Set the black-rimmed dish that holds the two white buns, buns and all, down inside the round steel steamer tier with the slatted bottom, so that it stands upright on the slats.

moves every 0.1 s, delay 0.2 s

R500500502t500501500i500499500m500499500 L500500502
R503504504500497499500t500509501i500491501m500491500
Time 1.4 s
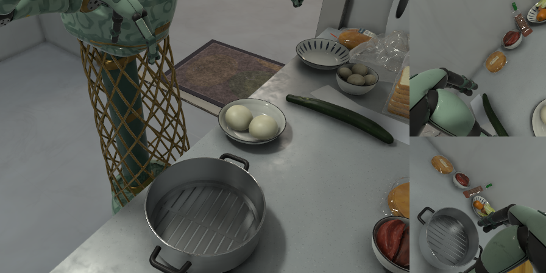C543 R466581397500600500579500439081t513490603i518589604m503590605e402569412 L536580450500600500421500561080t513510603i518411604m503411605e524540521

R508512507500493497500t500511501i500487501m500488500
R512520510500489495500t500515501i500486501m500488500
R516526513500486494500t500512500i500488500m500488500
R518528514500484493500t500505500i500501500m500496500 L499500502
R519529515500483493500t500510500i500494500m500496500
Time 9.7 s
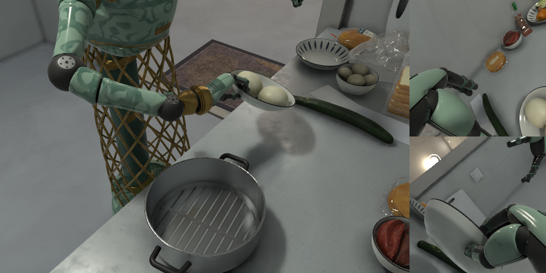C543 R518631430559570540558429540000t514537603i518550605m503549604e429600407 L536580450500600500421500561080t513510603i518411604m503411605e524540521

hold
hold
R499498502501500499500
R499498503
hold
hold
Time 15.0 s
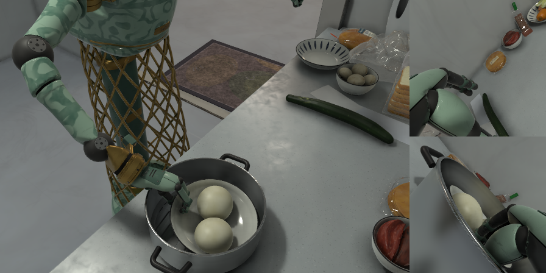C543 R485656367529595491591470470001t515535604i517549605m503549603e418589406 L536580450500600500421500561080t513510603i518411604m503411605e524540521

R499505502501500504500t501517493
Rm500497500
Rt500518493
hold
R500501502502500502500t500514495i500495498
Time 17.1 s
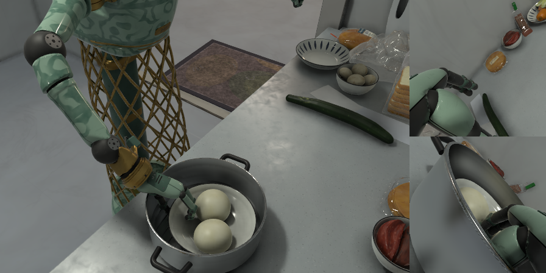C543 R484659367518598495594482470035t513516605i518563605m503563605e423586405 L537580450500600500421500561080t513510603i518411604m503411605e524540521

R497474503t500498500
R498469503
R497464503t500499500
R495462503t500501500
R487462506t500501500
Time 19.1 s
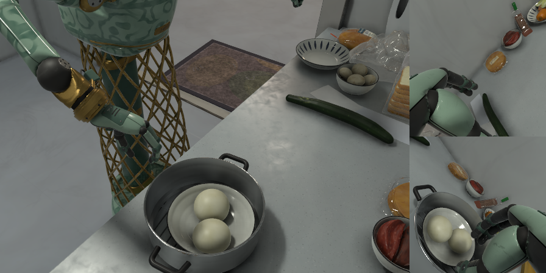C543 R468622372518598495594482470035t513515605i518563605m503563605e405559414 L536580450500600500421500561080t513510603i518411604m503411605e524540521

hold
hold
hold
hold
hold
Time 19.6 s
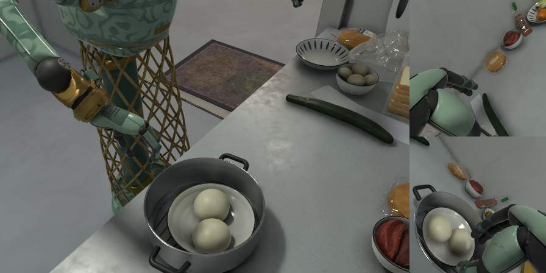C543 R468622371518598495594482470035t513515605i518563605m503563605e405559414 L536580450500600500421500561080t513510603i518411604m503411605e524540521

hold
hold
hold
hold
hold
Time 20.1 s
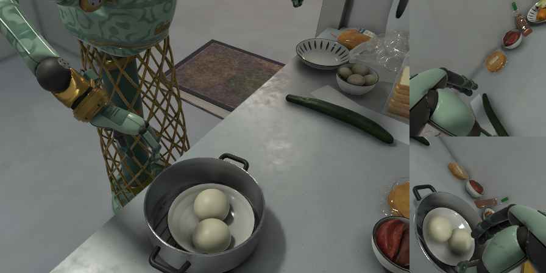C543 R468622371518598495594482470035t513515605i518563605m503563605e405559414 L536580450500600500421500561080t513510603i518411604m503411605e524540521

done
